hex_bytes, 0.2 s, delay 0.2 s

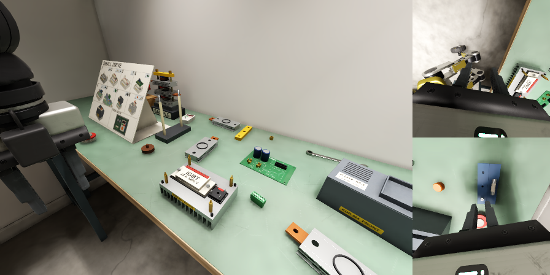R 576 262 213, 0 100 0, 94 0 -34, 18. L -215 187 166, 0 100 0, 59 0 81, 42. Base. Camera 328, 0 50 87, 100 0 0

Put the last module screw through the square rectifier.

800800800800800800D6C8008008008008008009E0800800800
